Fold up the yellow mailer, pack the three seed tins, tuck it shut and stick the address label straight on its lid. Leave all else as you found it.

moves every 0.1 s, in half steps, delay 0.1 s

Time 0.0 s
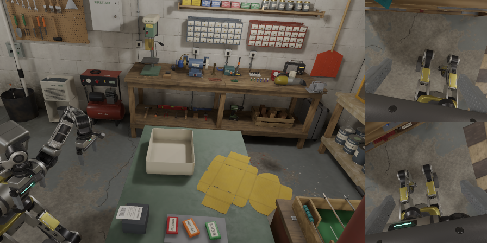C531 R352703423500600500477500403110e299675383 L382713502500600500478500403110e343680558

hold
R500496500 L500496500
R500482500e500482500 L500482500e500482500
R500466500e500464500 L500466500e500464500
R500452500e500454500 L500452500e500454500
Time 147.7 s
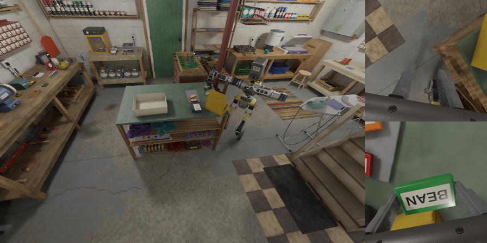C546 R594741613499600500575501567089e613701679 L683734546485597479420500560036e753683520

R588492426499482498500e492456448
R586490427499482498500e494456439
R586490427499484498500 L500500500
R573492421499486498500
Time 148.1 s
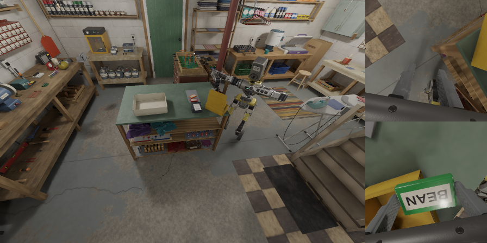C546 R610739599499600500567500575089e612694671 L683734546485597479420500560036e753682520

R541500409499490498500
R510510398499494498500
R487522399e509486404
R479538416
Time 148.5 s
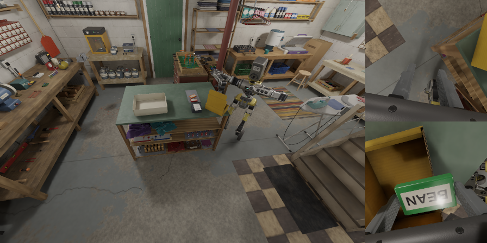C546 R620740577500600500560500580089e612686647 L683734546485597479420500560036e753683520

R484560450
R490578480
R493584497
R497574499
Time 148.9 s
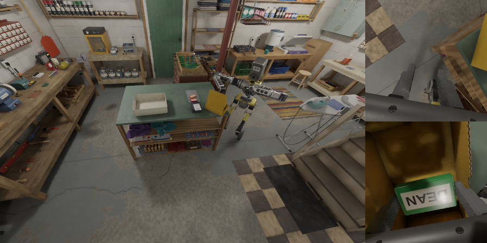C546 R617751568500600500560500580089e612690640 L683734546485597479420500560036e753683520

R500556500
R500534500
R498514501
hold
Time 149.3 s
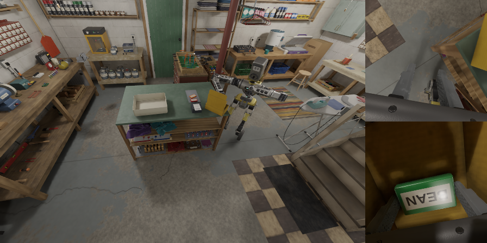C546 R617764568500600500560500580089e610695639 L683734546485597479420500560036e753683520

R500500500
hold
R500500500500500500513
hold
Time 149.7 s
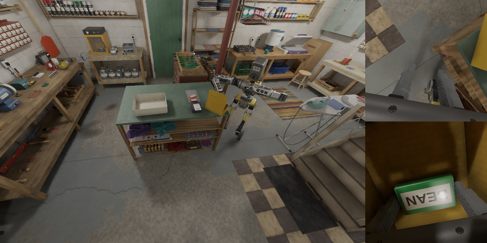C546 R617764568500600500560500580103e610695639 L683734546485597479420500560036e753683520

hold
hold
R500492500
R500472500
R500444500e507474503
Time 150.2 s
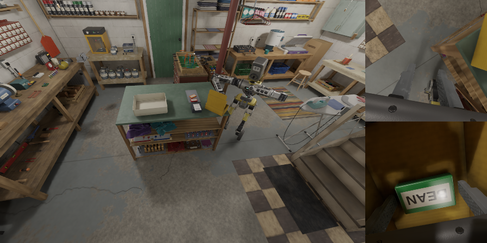C546 R617762568500600500560500580102e610694639 L683734546485597479420500560036e753683520

R500418500e510462505
R504408509
R510416534
R515434564
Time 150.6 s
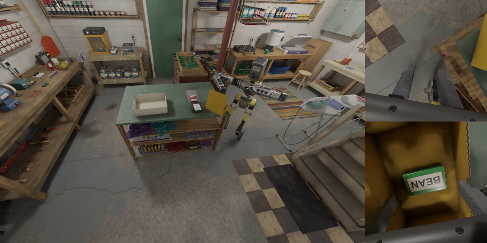C546 R618744571500600499560500580102e612687644 L683734546485597479420500560036e753683520

R519460588
R506484594498506501500
R468498583493514504500
R429504567489522505500e501536590
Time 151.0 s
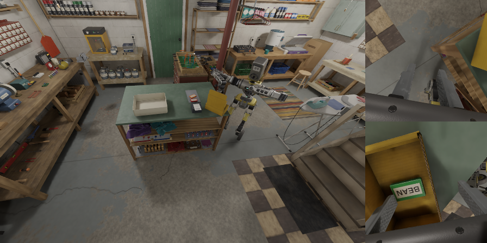C546 R617738589498600497564504577102e611690663 L683734546485597479420500560036e753683520

R409506554484526505500e506538582
R403506549485526507500
R402506547487524506500
R402506547491522504500
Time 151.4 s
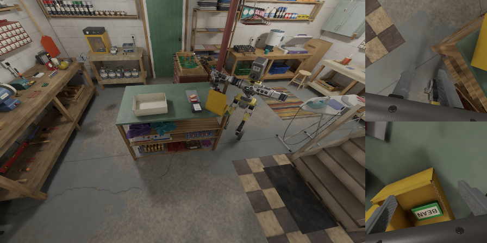C546 R600739599493599488575513564102e612697675 L683734546485597479420500560036e753683520

R400506548497520502500
R403506549500516500500
R404506551503512498500
R405506552507510496500
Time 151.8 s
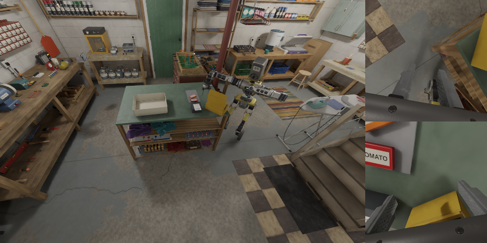C546 R579741610491599486583515553102e613703682 L683734546485597479420500560036e753683520

R405506552510508493500e494482476
R406506549511506495500
R406504549511506495500
R410510549512506492500
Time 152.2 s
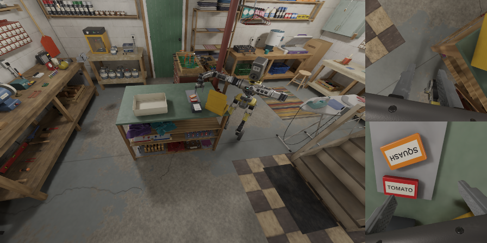C546 R557742623496600494587506549102e611699674 L683734546485597479420500560036e753683520

R420522545512506492500
R436534534509504496500
R465542516
R489540502
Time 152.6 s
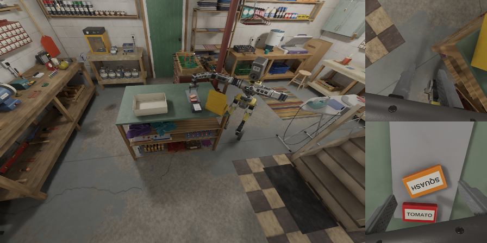C546 R544747631500600500589500546102e609699663 L683734546485597479420500560036e753683520

R499522498
hold
hold
hold
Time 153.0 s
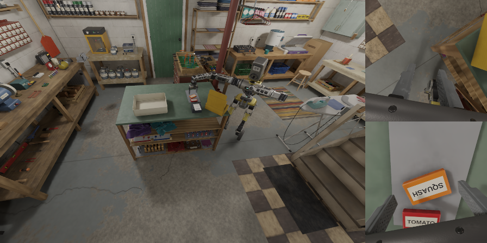C546 R543751631500600500589500546102e608701662 L683734546485597479420500560036e753683520

hold
R502516496500494500508
R504532495500490500500
R505540497500488500500
R505538497500486500500
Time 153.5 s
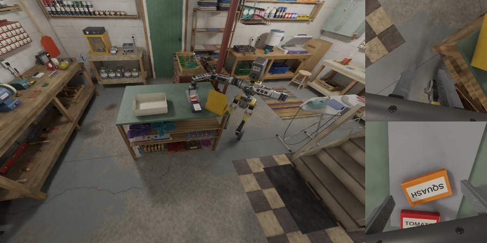C546 R544755630500600500587500549110e608702663 L683734546485597479420500560036e753683520

R505534497500488500500
R502528496500492500500
R502516499500496500500
R501504497500498500500
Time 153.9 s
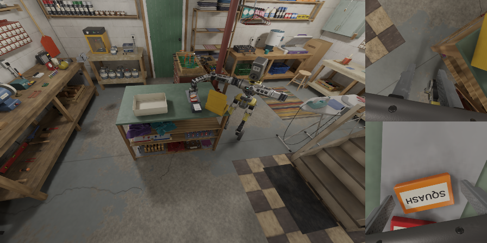C546 R545763629500600500582500557110e608705664 L683734546485597479420500560036e753683520

R500500500
R500500500
R500500500500500500473
R500500500
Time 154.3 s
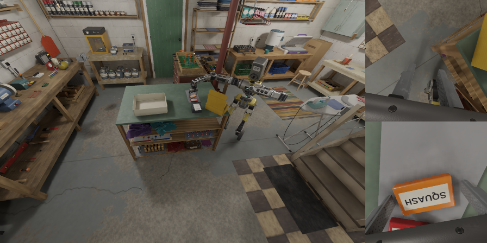C546 R545763629500600500582500557106e608705664 L683734546485597479420500560036e753683520

hold
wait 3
R500496500
R500476500
R503452498
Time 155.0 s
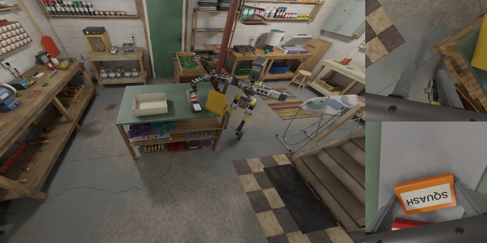C546 R545761629500600500582500557089e608704664 L683734546485597479420500560036e753683520

R515430490500498507500
R532422484501496516500e514468548
R550444477501494523500e519482566
R560472471501492528500e518508565 Le504492502
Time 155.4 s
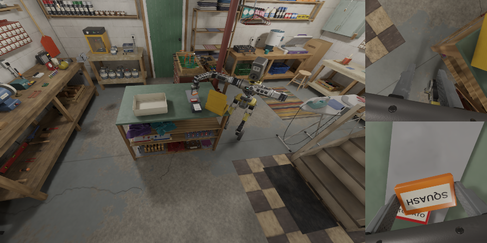C546 R551747626489599500580509559089e611699673 L683734546485597479420500560036e753683520

R566488466502492529500
R578486459502490529500
R591484453503488527500
R599486450502488518500
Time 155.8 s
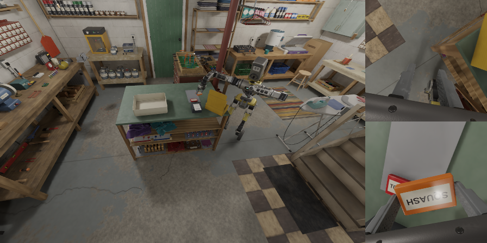C546 R565744619470595501573523564089e613703681 L683734546485597479420500560036e754682521

R600488449502488503500
R603488450502486489500e495470474
R605490448503486479500
R608490449503488472500
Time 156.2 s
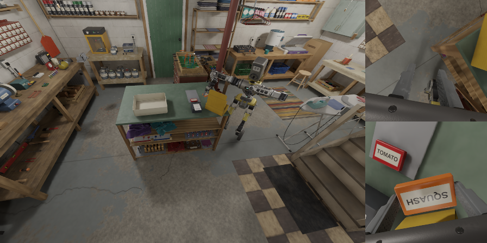C546 R589741607470596499566521572089e613698678 L683734546485597479420500560036e753682521

R609490448503488467500
R608488446503486467500
R596492442504486469500e497464440
R551498428503490475500
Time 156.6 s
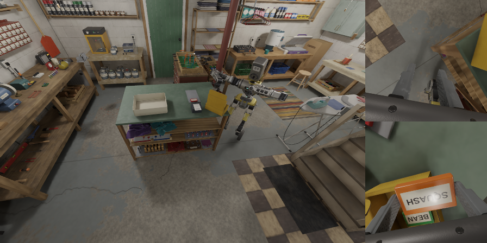C546 R610739595492600500562506578089e611692667 L683734546485597479420500560036e753682521

R503506417502494482500
R467522419501496490500
R456538436
R467554464
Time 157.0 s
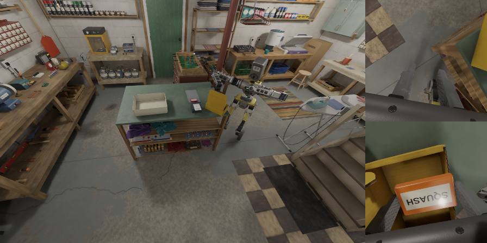C546 R606743580500600501560499580089e610690651 L683734546485597479420500560036e753682521

R486564485
R495566496
R499564498e496516498
R505562497
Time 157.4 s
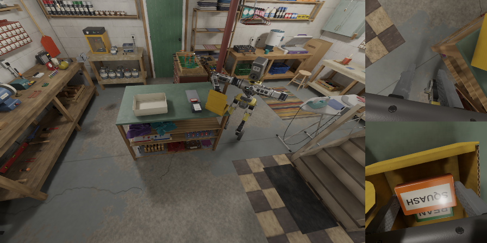C546 R604755578500600500560500580089e609694649 L683734546485597479420500560036e753682521

R513550491
R526528481
R537508473
R542500470
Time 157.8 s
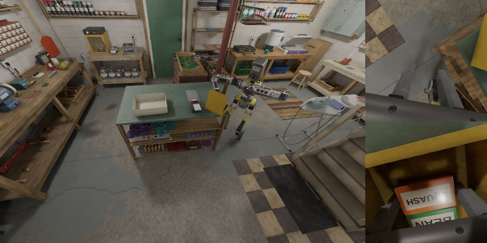C546 R609764574500600500560500580089e609696645 L683734546485597479420500560036e754682521

R541500471
R536500472
R531500478
R517500489
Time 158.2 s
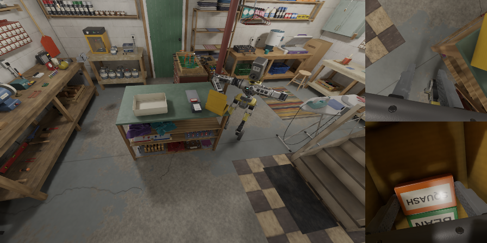C546 R617764568500600500560500580089e610695639 L683734546485597479420500560036e754682521

R505500497
hold
hold
R500500500500500500513
hold
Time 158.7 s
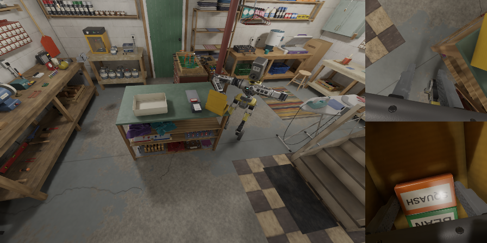C546 R617764568500600500560500580090e610695638 L683734546485597479420500560036e754682521

hold
hold
R500494500
R500474500
R500446500e506474506
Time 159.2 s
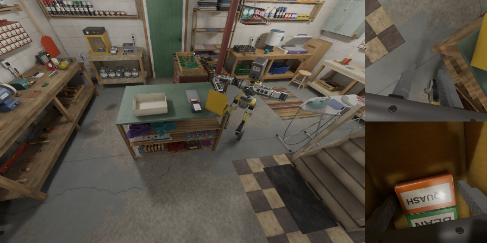C546 R617764568500600500560500580102e610695638 L683734546485597479420500560036e754682521

R498418501e510462508
R502404511
R511414536
R518434565
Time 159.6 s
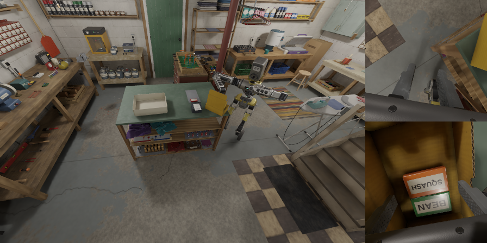C546 R618746569500600500560500580102e612687643 L683734546485597479420500560036e754682521

R517460589499504498500
R504478595496510501500
R465484582488528500500
R427482564484542501500e503532596
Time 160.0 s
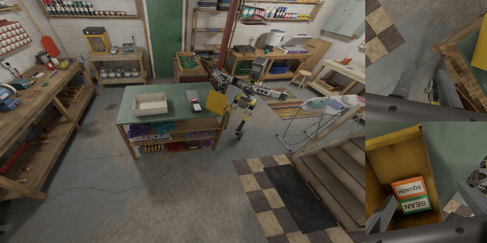C546 R620737587499600497564503576102e611690663 L683734546485597479420500560036e754682521

R404484551483550499500e506532579
R399486542484548501500
R395492537488544500500
R394498531494538499500
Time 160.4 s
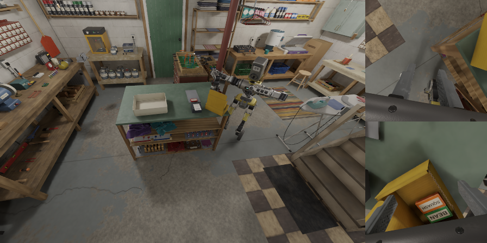C546 R600734598496599485587511549102e613697676 L683734546485597479420500560036e754682521

R392508525501530497500
R392516520506524498500
R393520515509518496500e492484458
R394524509512514497500e490476437
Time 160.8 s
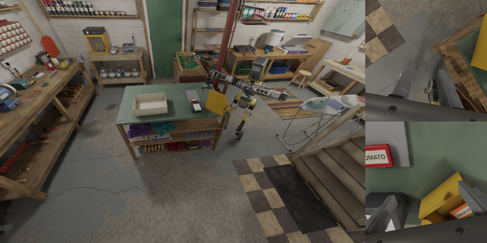C546 R577736604495599487595508529102e611696672 L683734546485597479420500560036e754682521

R398524509514512496500e489486424
R403524508514512496500e490496411
R418530506509510496500e493504412
R431536504508508497500
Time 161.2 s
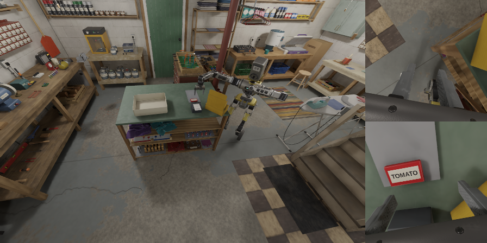C546 R556741606499600496598501520102e609695655 L683734546485597479420500560036e753682521

R449540502507504500500
R473546499
R493540497501500502500
R500522500
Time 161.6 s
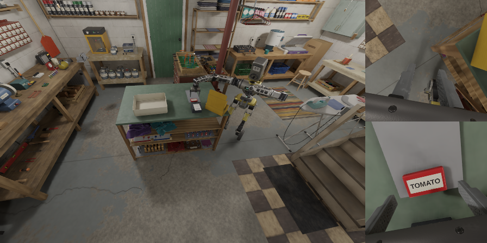C546 R547749607500600500599500517102e608699645 L683734546485597479420500560036e754682521

hold
hold
R501516497500500500508
R499530498
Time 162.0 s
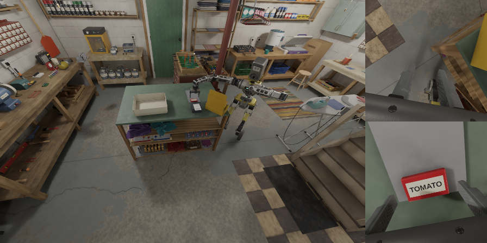C546 R547752607500600500599500517102e608700646 L683734546485597479420500560036e754682521

R499540498500498500500
R499540498
R499534498
R500528500
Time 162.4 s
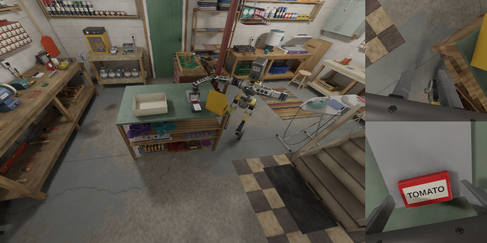C546 R547760607500600500598500517110e607704646 L683734546485597479420500560036e754682521

R500516500
hold
hold
R502498499500500500473
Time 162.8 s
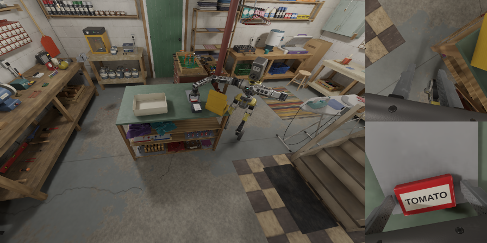C546 R547763607500600500598500517110e607704646 L683734546485597479420500560036e754682521

hold
R500500500
hold
hold
hold
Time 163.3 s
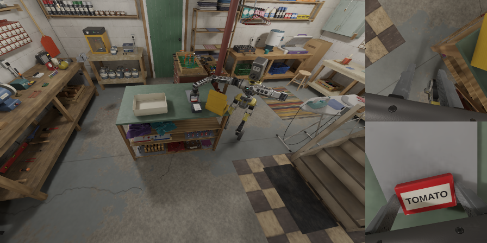C546 R547763607500600500598500517089e607704646 L683734546485597479420500560036e754682521

R500496500
R500480500
R502458499500498500500
R513432498501494502500
R527418497502490503500
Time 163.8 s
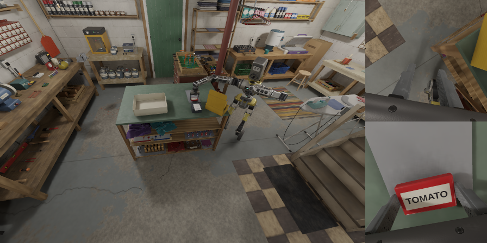C546 R548754606499600500598501519089e608701647 L683734546485597479420500560036e754682521

R548434497503484508500
R566458495505478511500
R579472494506474513500e511478572
R588472493507470515500
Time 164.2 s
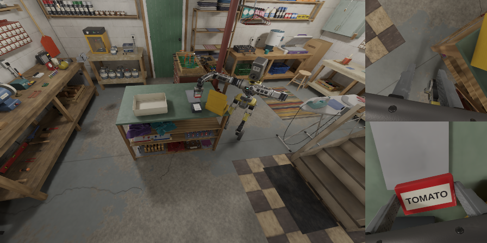C546 R561743605491600503594508534089e610694661 L683734546485597479420500560036e754682521

R596472490505466516500
R598472489505466516500
R599474488507468510500
R601480482506468506500
